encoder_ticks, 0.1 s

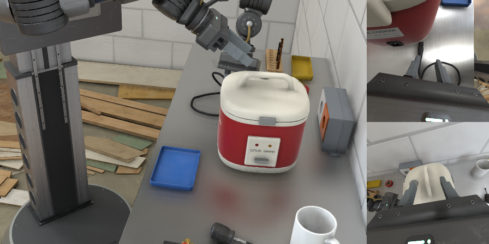R joints 97 -9 -83 79 -51 -27 -61, 591 245 1155, 53 63 -57, 76 -65 0, 60. L joints 50 70 -50 121 -71 -4 74, 449 352 937, 25 -39 -89, -86 -51 -1, 38. Torso joints 761. Camera 1301 -464 1606, -67 51 -54, 58 81 4
3152,1947,1104,2946,1469,1745,1353,60,2613,2848,1480,3420,1244,2006,2888,38,761

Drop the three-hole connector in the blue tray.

3152,1947,1104,2945,1470,1745,1353,60,2566,2862,1486,3381,1320,2007,2855,38,762
